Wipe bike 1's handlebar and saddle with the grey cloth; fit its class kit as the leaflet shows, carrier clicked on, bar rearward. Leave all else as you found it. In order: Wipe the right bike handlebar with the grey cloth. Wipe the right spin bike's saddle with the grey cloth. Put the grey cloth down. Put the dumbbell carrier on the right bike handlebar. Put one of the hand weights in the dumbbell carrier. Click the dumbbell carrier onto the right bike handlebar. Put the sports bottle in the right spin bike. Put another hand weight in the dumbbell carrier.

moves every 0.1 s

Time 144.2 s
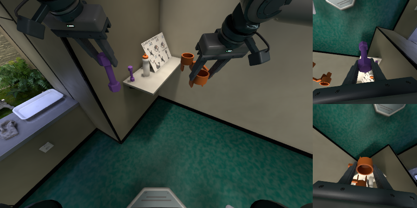C547 R546563347493591542401500485057e634516315 L462550348507590544401500515039e378516313 E500547

B438540460
B438539460
B438539460
B439539460
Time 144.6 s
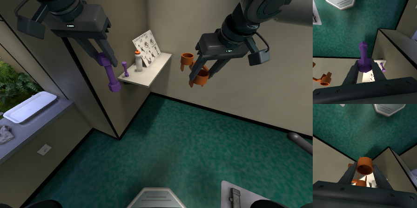C547 R546563347493591542401500485057e634516316 L462550348507589544401500515039e378516314 E500547

B440539460
B441538462
B443537463
B445535464
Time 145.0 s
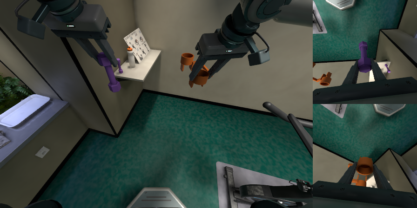C547 R546563348494591542401500485057e634516316 L462549348507589544401500515039e378516314 E500547

B447534465
B449532467
B451530468
B454528470
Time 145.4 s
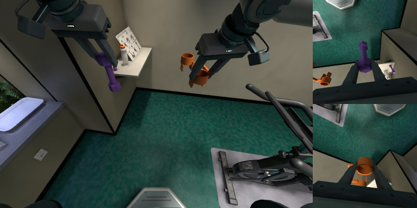C547 R546563348494591542401500485057e634516315 L462550348507589544401500515039e378516314 E500547

B458527473
B461525475
B464522477
B467520479
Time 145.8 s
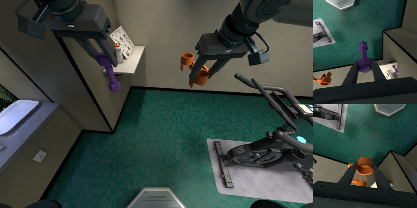C547 R546563348494591542401500485057e634516313 L462550348507589544401500515039e378516313 E500547

B471518481
B476515484
B480512487
B483510490
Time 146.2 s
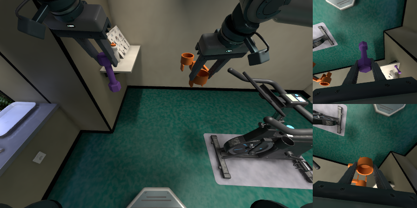C547 R546563348494591542401500485057e634516312 L462550348507589544401500516039e378516313 E500547

B488507492
B492505495
hold
B499498499
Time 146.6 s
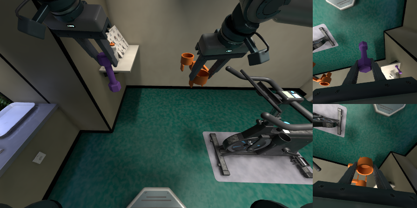C547 R546563348494591542401500485057e633516311 L462550348507589544401500515039e378516313 E500547

B501492499
B501485499
B501478499
B501472499
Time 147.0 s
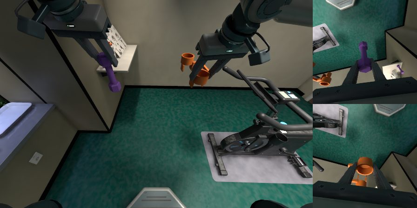C547 R546563347494591542401500485057e633516310 L462550348507589544401500516039e377516312 E500547

B501466499
B502460499
B502454498
B502450497
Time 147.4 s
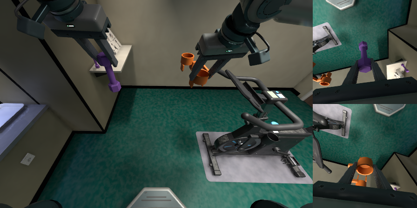C547 R546563347494591542401500485057e631516310 L462550348507589544401500516039e375516312 E500547

B502445497
B503441498
B503437498
B502434497
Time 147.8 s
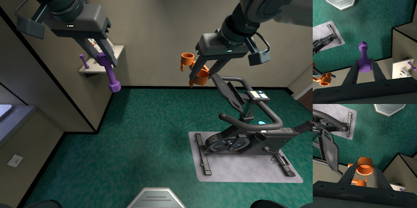C547 R546563347494591542401500485057e634516310 L462550348507589544401500516039e378516312 E500547

B502432496
B503430496
B503429497
B503429497
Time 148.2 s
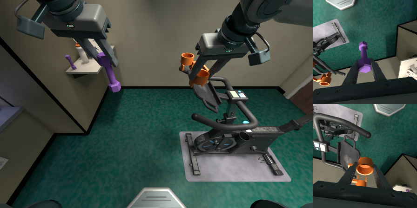C547 R546563347494591542401500485057e629516310 L462550348507589544401500515039e373516312 E500547

B503429497
B503429497
B502430497
B502432497
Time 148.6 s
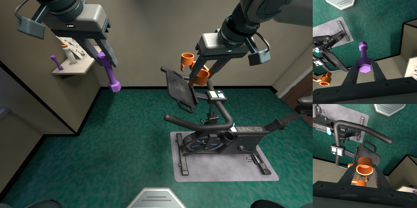C547 R546563347494591542401500485057e629516310 L462550348507589544401500515039e373516312 E500547

B503435497
B503438497
B502442497
B502446498
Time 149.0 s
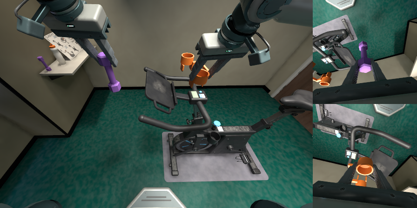C547 R546563347493591542401500485057e630516310 L462550348507589544401500515039e374516312 E500547

B502451498
B502456498
B502462498
B501467498
